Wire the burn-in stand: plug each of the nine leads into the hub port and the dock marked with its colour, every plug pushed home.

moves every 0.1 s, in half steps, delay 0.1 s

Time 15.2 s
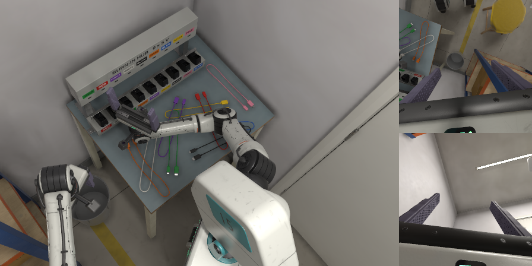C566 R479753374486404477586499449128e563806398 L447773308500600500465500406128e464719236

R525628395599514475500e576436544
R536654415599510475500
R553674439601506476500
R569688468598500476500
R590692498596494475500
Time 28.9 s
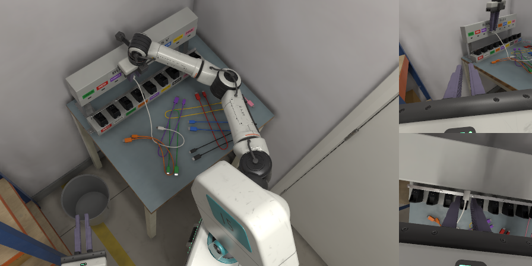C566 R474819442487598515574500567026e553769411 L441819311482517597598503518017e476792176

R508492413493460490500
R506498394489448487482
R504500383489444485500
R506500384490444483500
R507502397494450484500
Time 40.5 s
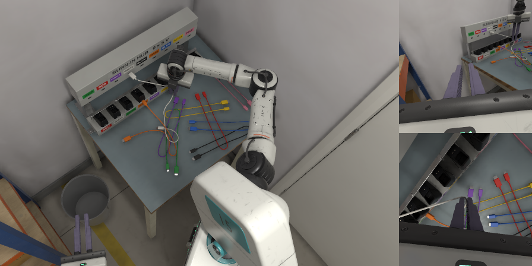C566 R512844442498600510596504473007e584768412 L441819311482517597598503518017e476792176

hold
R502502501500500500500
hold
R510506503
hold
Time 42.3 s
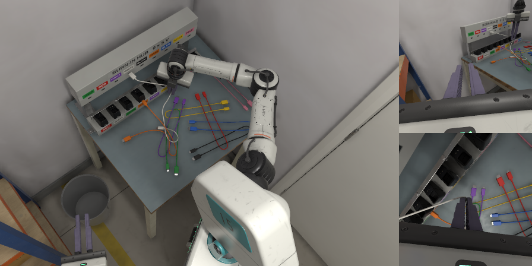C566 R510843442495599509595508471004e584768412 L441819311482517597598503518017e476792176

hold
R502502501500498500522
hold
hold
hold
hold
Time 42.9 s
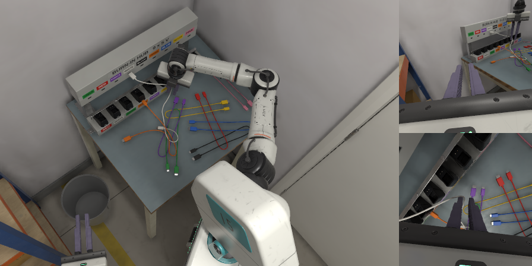C566 R511843443495599509595508471026e585768412 L441819311482517597598503518017e476792176

hold
R500500497501498498500
R507500497501498496500
R512494494500498493500
R510476490
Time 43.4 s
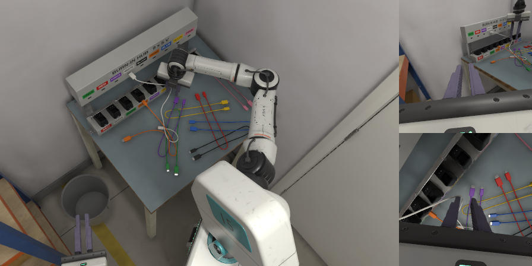C566 R512842442498600509596505473026e584768412 L441819311482517597598503518017e476792176

R503464485
R501468488
R500482493
hold
hold
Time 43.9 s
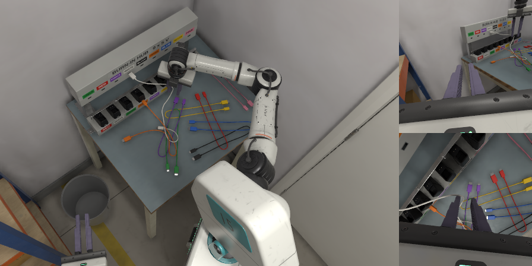C566 R512836439498600510596504473026e586766412 L441819311482517597598503518017e476792176

R501496498500500500497
R502492494500496500500
R499478480500486500500
R497466466500472500500
R491456447498452499500 L500500500
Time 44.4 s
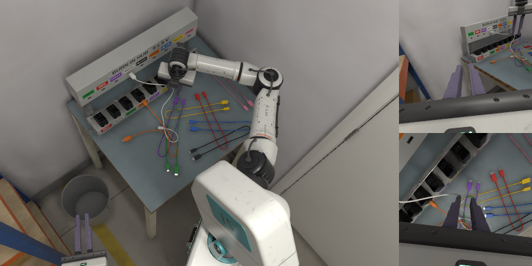C566 R512832435497599510599505484023e587765412 L441819311482517597598503518017e476792176

R485454435497436498500
R474462433498426499500
R467472435498422499500
R463488442500422497500
R458502448500422497500
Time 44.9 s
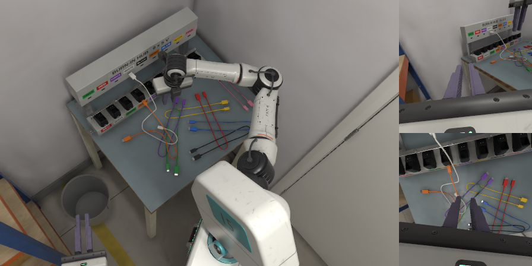C566 R505823418494600506587503550023e584766412 L441819311482517597598503518017e476792176

R455516453500422497500
R450528457498422499500
R448540459498422499500
R447548460500422500500
R446550462500422500500e447524495
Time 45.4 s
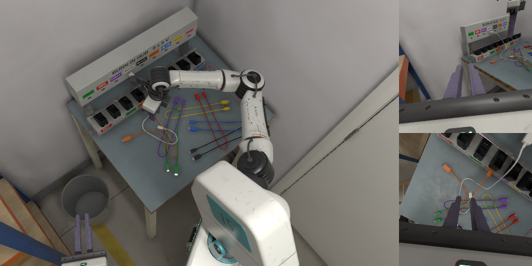C566 R491831406493600500530502595023e570774412 L441819311482517597598503518017e476792176

R448550463500422500500
R447546465502422501500
R448548466502424501500
R456542472502436501500
R468534480502452501500
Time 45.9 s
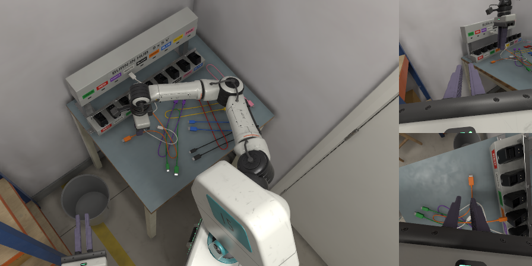C566 R478844396495600497461501592023e555781409 L441819311482517597598503518017e476792176

R481522489500472503500
R491512496499490502500
R498504499500498500500
hold
hold
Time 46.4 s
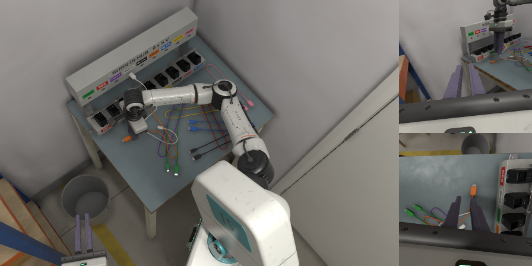C566 R475847395495600496450501586023e552782408 L441819311482517597598503518017e476792176

hold
hold
R492500504
R487500508
R478502514
R471506516
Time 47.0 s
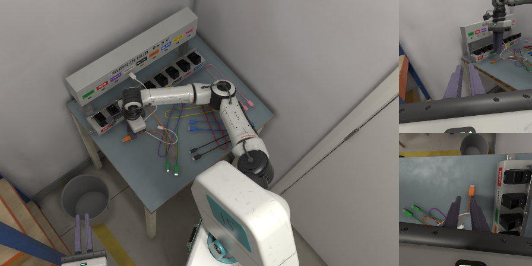C566 R472847397495600496450501587023e550783407 L441819311482517597598503518017e476792176

R477516511
R489528505
R499544502
R500556500
R500556500
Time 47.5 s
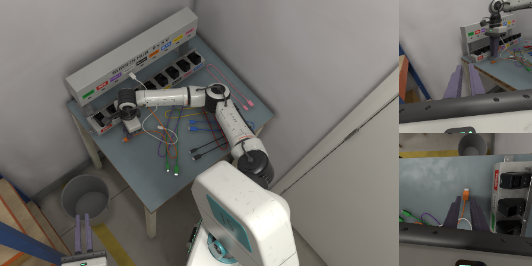C566 R469857398495600496450501587023e547786405 L441819311482517597598503518017e476792176

R500548500
R503532500
R502516501
hold
hold
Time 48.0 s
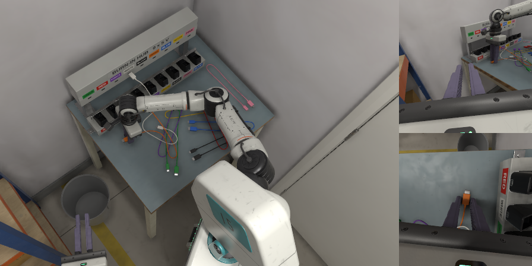C566 R469864398495600496450501587023e547789404 L441819311482517597598503518017e476792176

R498500499500500500477
hold
hold
hold
hold
hold
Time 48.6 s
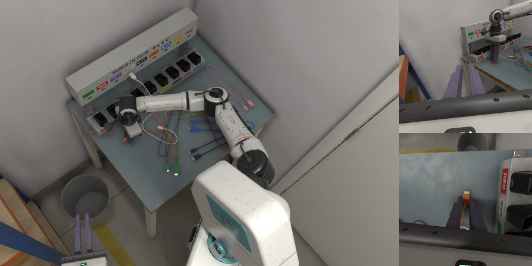C566 R469864398495600496450501587016e547789404 L441819311482517597598503518017e476792176

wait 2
R500494500
R500482500
R500458500
R502432501
R502408504500502500500
R505394511500506500500
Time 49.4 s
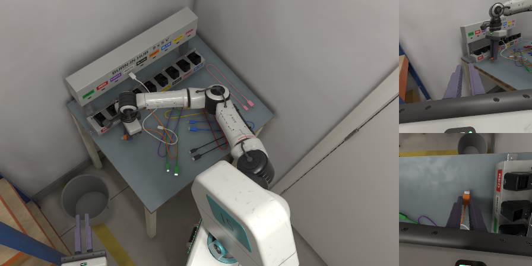C566 R469853398495600496450500587016e548784406 L441819311482517597598503518017e476792176

R515388530500520500500
R530390551498536499500
R545404571500552497500
R554422587501562498500
R559452596501566498500
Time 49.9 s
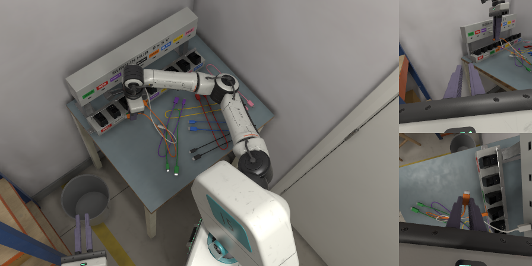C566 R477825411494600498480500598016e556773411 L441819311482517597598503518017e476792176

R560478599501568498500
R558492598501570498500
R558498598501568498500
R558500598501568498500
R556502594503566500500
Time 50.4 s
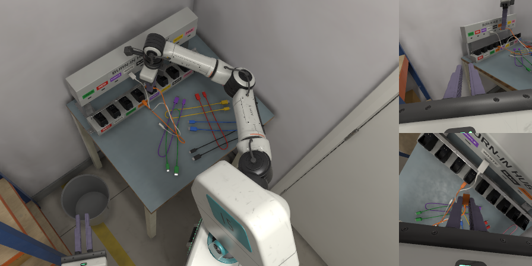C566 R493820438495600502544500590016e566769413 L441819311482517597598503518017e476792176

R547504582503556500500
R532506569503542500500
R510510551501524498500
R493516534501510498500
R484518523503504500500
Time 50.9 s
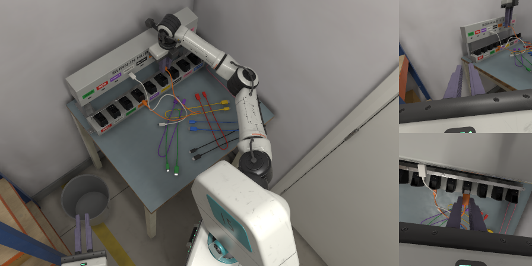C566 R502822457497600503576500565016e563769413 L441819311482517597598503518017e476792176

R484516518
R491510513
R494506508
hold
hold
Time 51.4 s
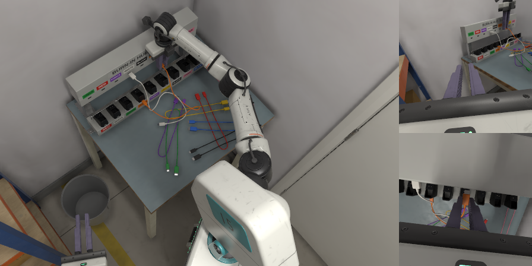C566 R499825461497600505577499564016e559770412 L441819311482517597598503518017e476792176

hold
hold
hold
hold
hold
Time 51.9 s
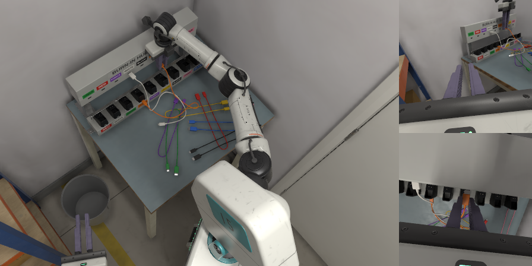C566 R499825461497600505576499564016e560770412 L441819311482517597598503518017e476792176

hold
hold
hold
R495498504499500502500
R491498506
R490498507
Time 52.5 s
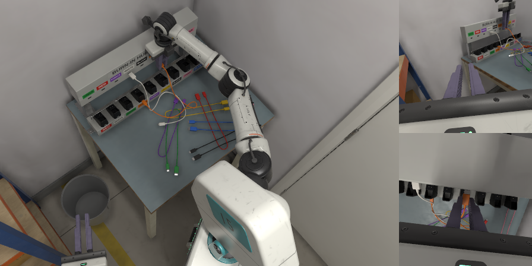C566 R498824461496600504577500564016e558769412 L441819311482517597598503518017e476792176

R490500510
R492500511
R492500511
R493500510502500501500
R490500510503500502500
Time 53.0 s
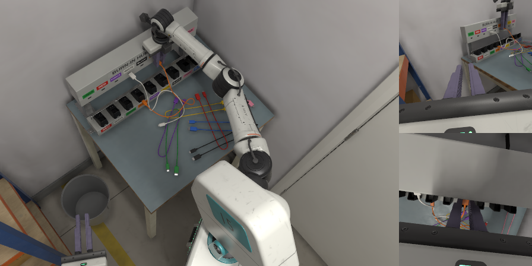C566 R496824464496600504577500564016e553768411 L441819311482517597598503518017e476792176

R489500512
R487500515
R484500518
R483502520507500505500
R482502519
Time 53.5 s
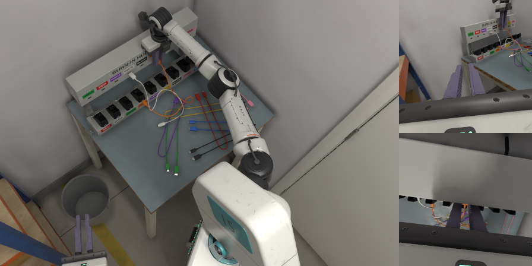C566 R495824465497600503577500564016e549767410 L441819311482517597598504518017e476792176

hold
hold
hold
R491500509503500502500
R497500505
R500500500502498501500
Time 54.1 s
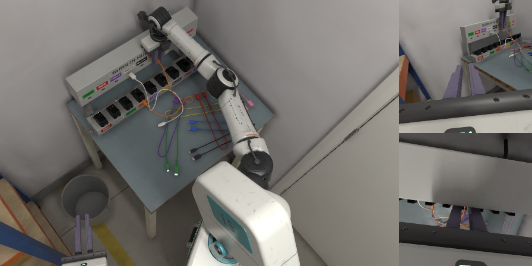C566 R495824465497600505577499564016e550768410 L441819311482517597598503518017e476792176

R502500497
hold
L500500500
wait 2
R500500500500500500500
hold
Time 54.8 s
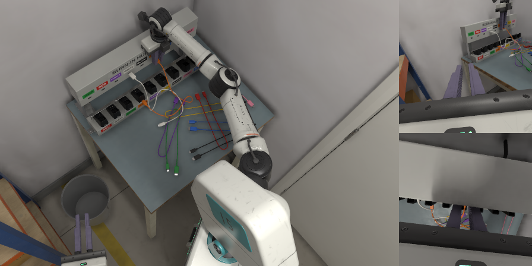C566 R495824465496600505576499565016e551768411 L441819312482517597598503518017e476792176

hold
hold
R501500498500500500510
R502500497498500499500
hold
hold
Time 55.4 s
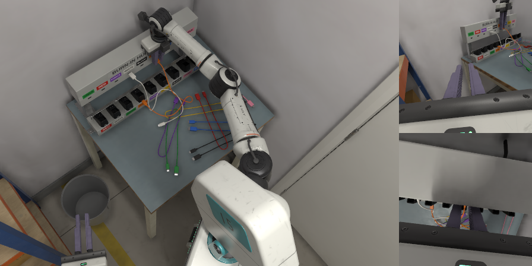C566 R495824465496600505576499565016e551768411 L441819312482517597598503518017e476792176

hold
R501500498
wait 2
R501498498
R502494497
R506488495
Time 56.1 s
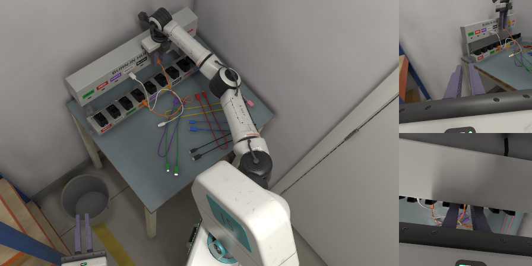C566 R495824465497600505576499565026e552768411 L441819311482517597598503518017e476792176

R508476489
R511470478497492500500
R511474461497478500500
R512484442494464501500
R511492419491448499500
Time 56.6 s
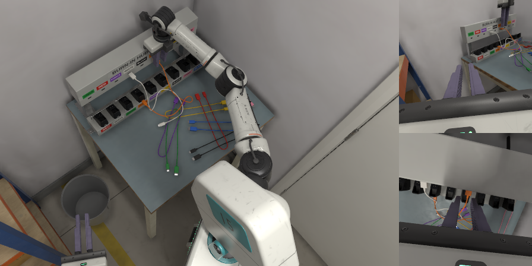C566 R498818458496600503569500573026e561768412 L441819311482517597598503518017e476792176

R509498404490434497482
R509500394488426496500
R509500391488424496500
R509500391489424495500
R510502397490428493500
